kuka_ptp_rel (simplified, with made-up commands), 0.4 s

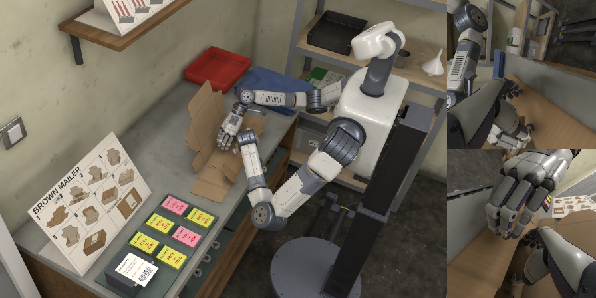R joints 36 16 -41 79 64 -73 -67, 549 -27 17, 19 4 -98, -11 99 2, 71, tips 12 4 124, 19 89 125, 4 91 125, -13 93 121, -27 91 108. L joints 22 25 -44 109 51 -63 -74, 471 4 49, 56 -14 -82, 33 94 7, 73, tips 15 -3 123, 21 -92 126, 4 -91 126, -12 -92 122, -27 -92 108. Torso joints 791. Base. Camera -47 1266 1346, 31 -65 -69, -88 -48 5

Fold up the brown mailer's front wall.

R: PTP_REL {A1 -0.34, A2 0.37, A3 0.05, A4 0.96, A5 -0.09, A6 -0.05, A7 0.37}
R: GRIP(73.3)
L: PTP_REL {A1 -7.91, A2 2.09, A3 0.33, A4 14.29, A5 -10.89, A6 0.25, A7 8.03}
L: GRIP(80.1)
